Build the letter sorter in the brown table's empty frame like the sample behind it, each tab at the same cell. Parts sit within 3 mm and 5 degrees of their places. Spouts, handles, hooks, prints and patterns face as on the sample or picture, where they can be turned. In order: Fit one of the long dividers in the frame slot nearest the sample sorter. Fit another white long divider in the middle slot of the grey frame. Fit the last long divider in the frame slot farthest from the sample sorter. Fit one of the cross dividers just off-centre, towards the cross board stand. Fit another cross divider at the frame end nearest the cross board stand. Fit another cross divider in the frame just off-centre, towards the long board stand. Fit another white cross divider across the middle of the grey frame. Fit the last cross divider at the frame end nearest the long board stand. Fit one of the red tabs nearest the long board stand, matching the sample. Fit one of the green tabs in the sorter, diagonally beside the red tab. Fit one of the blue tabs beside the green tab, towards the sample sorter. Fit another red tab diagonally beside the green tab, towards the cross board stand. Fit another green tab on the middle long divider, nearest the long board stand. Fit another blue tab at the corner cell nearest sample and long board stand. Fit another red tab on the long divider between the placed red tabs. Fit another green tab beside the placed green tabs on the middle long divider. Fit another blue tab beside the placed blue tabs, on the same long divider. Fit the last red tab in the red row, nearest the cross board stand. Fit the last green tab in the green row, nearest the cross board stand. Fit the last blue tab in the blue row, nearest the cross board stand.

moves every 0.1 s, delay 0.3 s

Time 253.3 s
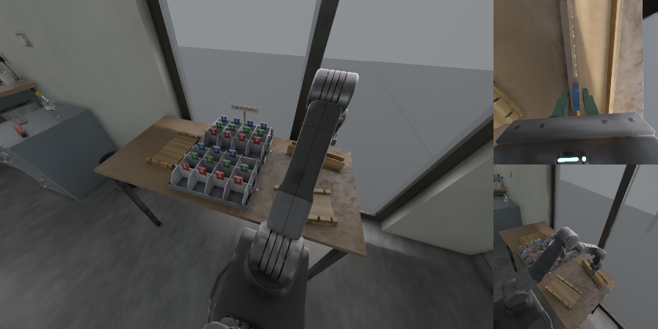C546 R596655419499600500549500587014e549544358 E519546

hold
R499493499
R499484499
R498473499
R495467498
R478471497500499500500
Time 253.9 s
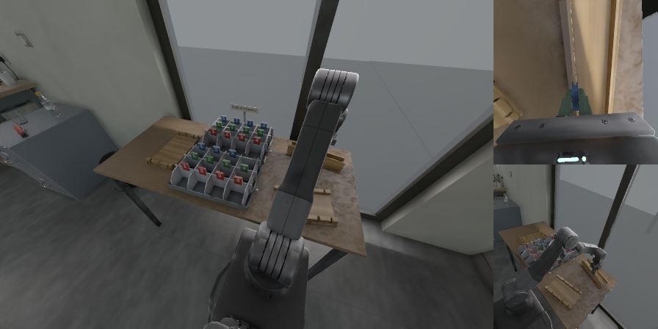C546 R596654419499600500549500587010e549544358 E519546

R460480495500498500500
R450488493500497500500
R448494492500497500500
R448498493500497500500
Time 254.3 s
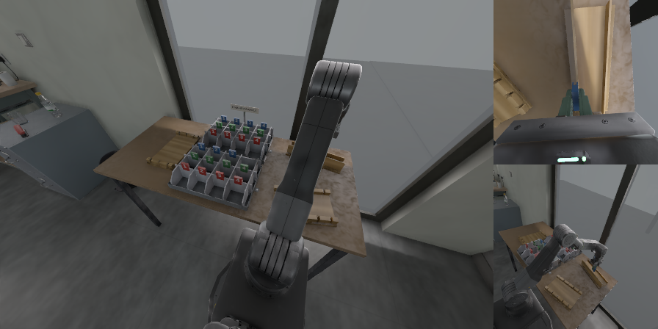C546 R592642419499600500549500587010e545538353 E519546

R447498493500497501500
R447497493500497501500
R448497493500497500500
R448498493500497500500
